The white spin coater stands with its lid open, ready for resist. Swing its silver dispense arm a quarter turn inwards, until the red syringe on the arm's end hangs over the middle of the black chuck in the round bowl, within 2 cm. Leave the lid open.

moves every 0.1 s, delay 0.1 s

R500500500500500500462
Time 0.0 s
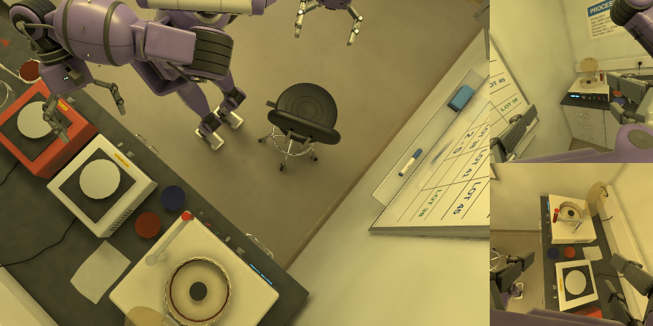C578 R412687315518577438415481451128e484651341 L555690377474517405404501527128e587740492

R502503496501502499500
R504508488503505496500
R507514479505508494500e508512489
R510518473507511492500e512513492
R512520470507512490500e512516488
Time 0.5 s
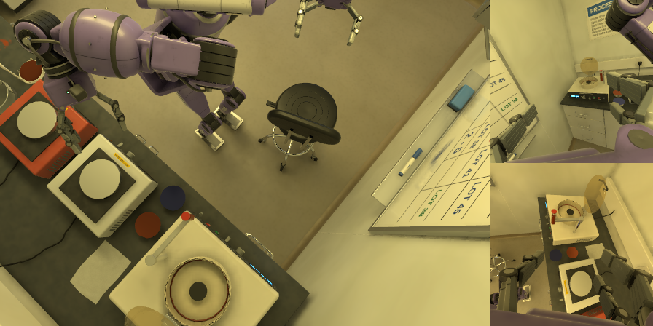C578 R415693307518580442408492461090e487656337 L555691377474518405404501527128e588740492

R512521470507513490500e511514491
R512521470508513490500e511513492
R513520470508513490500e509516487
R512521469507513491500e508515489
R512522469507513491500e506509495
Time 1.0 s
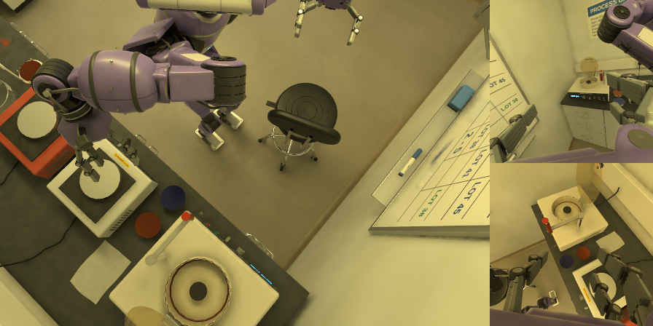C578 R421704290520584450402514485090e492664330 L555691377474518405404501527128e587740492

R513522470507512490500e504510492
R513521471507513490500e503516486
R512522470507513490500e503517485
R512523470507513490500e500506494
R512523471507513491500e498501497
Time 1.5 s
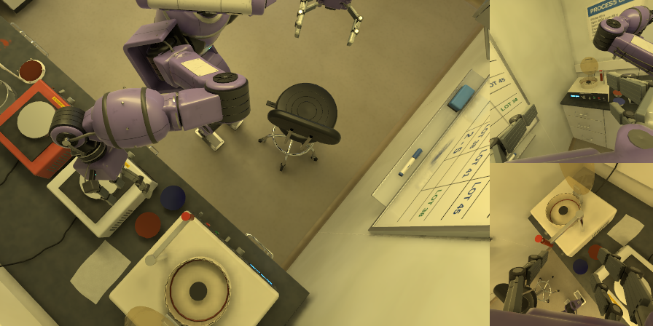C578 R428715275525587457405531509090e493670325 L555691377474517405404501527128e587740492

R513522473507513490500
R513523472507513490500
R513525472508513491500
R514526473508512491500
R514526475507513490500
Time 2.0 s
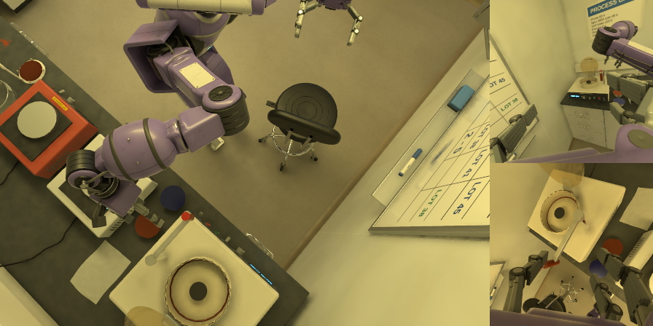C578 R435729260531588464418544537090e492675320 L555691377474517405404501527128e587740492

R512524478506512491500
R510521483505510492500
R508517488504507494500
R506512493502505496500
R504507497501503498500
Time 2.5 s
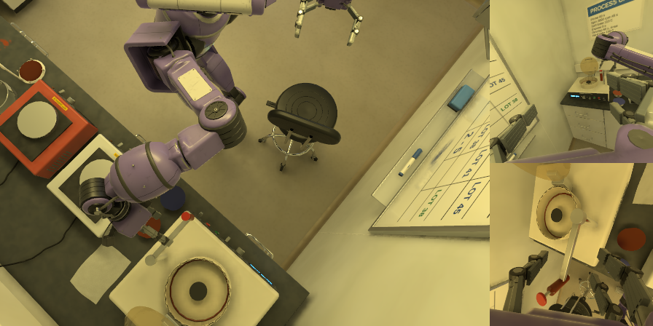C578 R441740250537587467433549556090e490681314 L555690377474518405404501527128e587740492

hold
hold
R501501499500500500460
R506509496500500500460
R511517494500500500460
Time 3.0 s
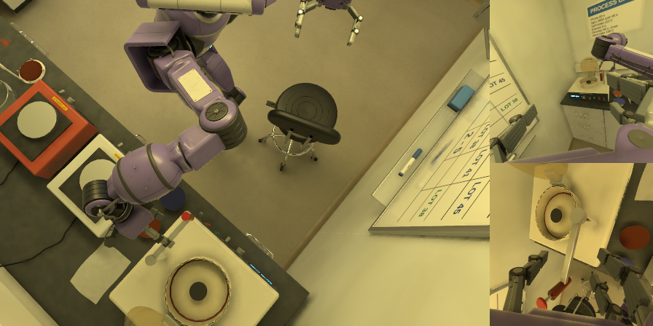C578 R442742249538587467435550557090e490682313 L555690377474517405404501527128e587740492

R513521492
R513522492500500500460
R510519493500500500460
R506514495500500500466
hold
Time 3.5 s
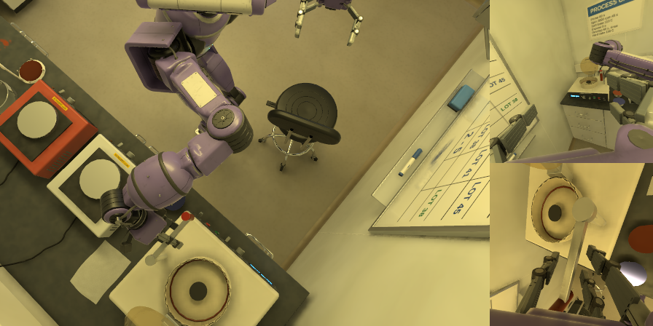C578 R448753245538587467435550557041e494689312 L555691377474518405404501527128e587740492

R501502500
hold
hold
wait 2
R503500497500505500500
R505500494500510500500
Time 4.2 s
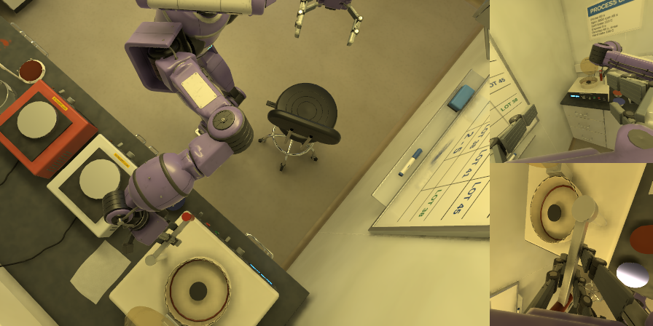C578 R449754245538587467436550558019e494689312 L555690377474517405404501527128e587740492

R507500491500515500500
R507500489500518500500
R507500488499518500500
R506500487499518500500
R505500487500519500500
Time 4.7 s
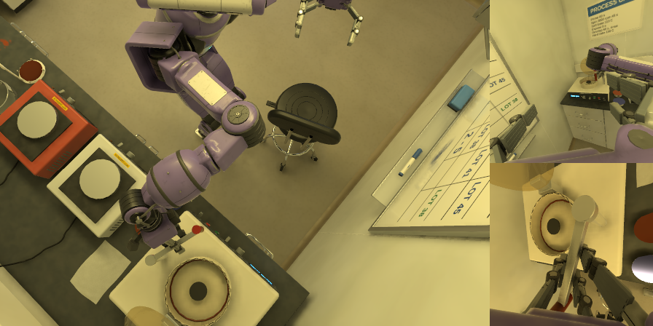C578 R453754239524587456459550576019e504693318 L555691377474517405404501527128e587740492

R504500486500519500500
R503500486499519499500
R502500486499519499500
R501500486499518500500
R500500486500518500500
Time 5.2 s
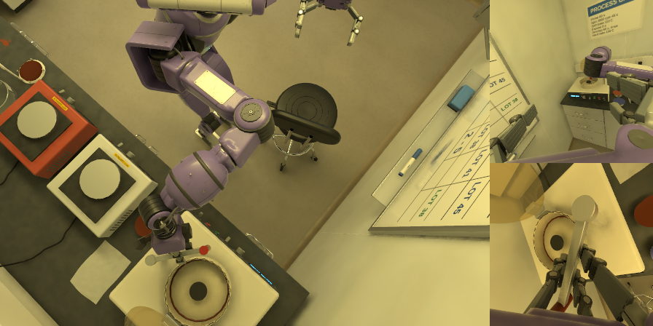C578 R455754231507587451489550586018e510700321 L555690377474518405404501527128e587740492

R499500486500519500500e505509502
R498499486499519500500
R497499486499519500500
R496499487499519500500
R494499487499518499500
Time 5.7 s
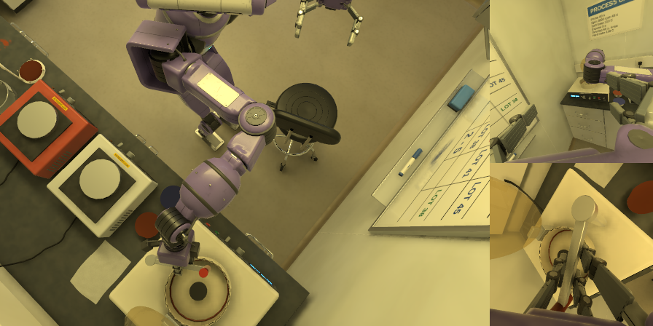C578 R454754224490587452517550585018e512705321 L555691377474518405404501527128e587740492

R494499488499518499500
R492499488499519500500
R492499489499519500500
R492499490499517500500
R492499492499514499500
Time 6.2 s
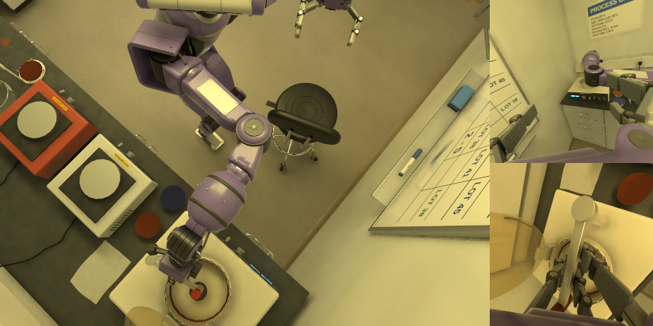C578 R451754217474587457545550574018e509712316 L555691377474518405404501527128e587740492

R493499495500511499500
R495499497500508500500
R497499499499504500500
hold
hold
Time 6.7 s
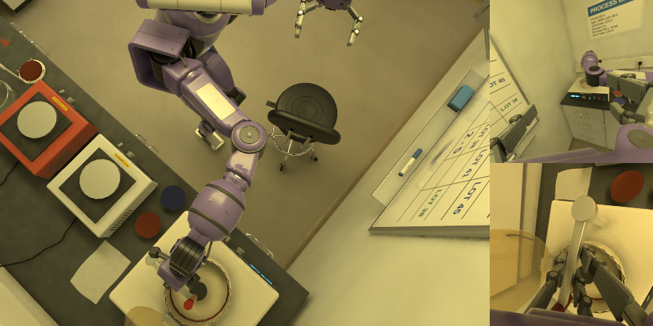C578 R449754214467586462557550565018e506716312 L555691377474518405404501527128e587740492

hold
R499499502500500500540
R499499502500500500540
R499499502500500499540
R500499501500500499540
R501501500500500500538
hold
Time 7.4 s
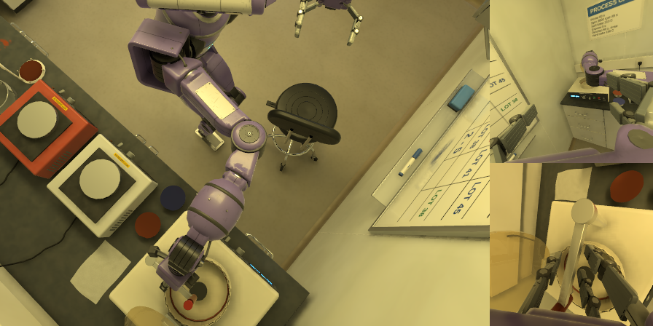C578 R448754215468587462557550565050e506715312 L555690377474517405404501527128e587740492

hold
hold
R501498501
R504490505
R507481512
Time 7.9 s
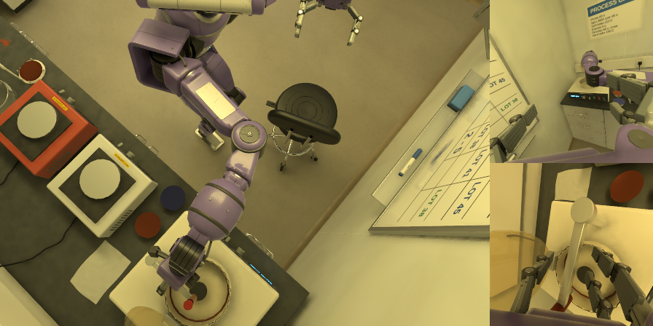C578 R449753215467586462557550565070e506715313 L555690377474517405404501527128e587740492

R509471522
R510465532
R510467540
R507472544501500500500
R504477547e520485533
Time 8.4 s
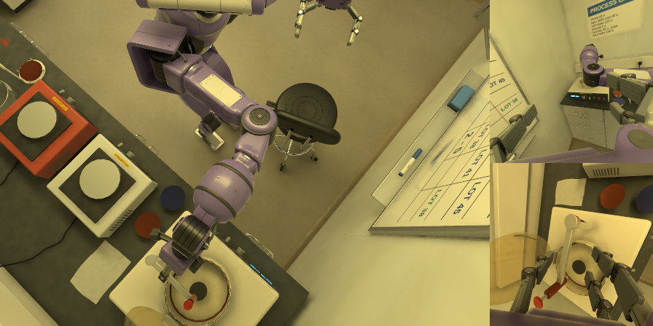C578 R454737231468586461557551565070e516707326 L555690377474517405404501527128e587740492

R502481547e518486533
R500486542
R499491533
R499497518
hold
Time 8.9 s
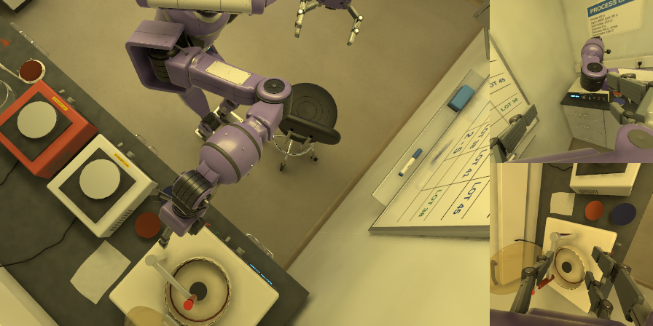C578 R454729252468586461557550565070e523702340 L555691377474517405404501527128e587740492

R500501500
hold
hold
hold
hold
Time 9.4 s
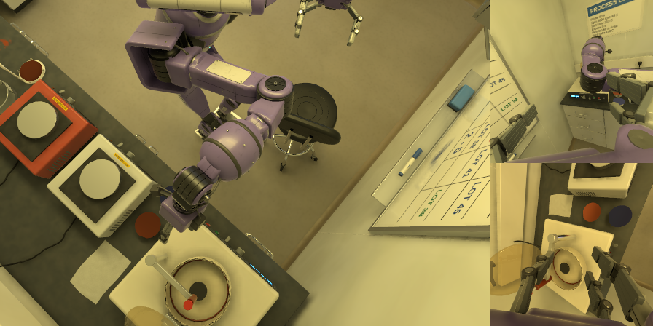C578 R454729253467587462557550565070e523702340 L555690377474517405404501527128e587740492

hold
hold
hold
hold
hold
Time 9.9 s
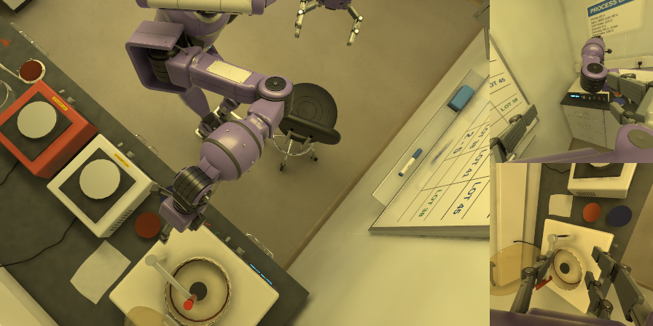C578 R454729253467587462557550565070e523703340 L555690377474517405404501527128e587740492

done
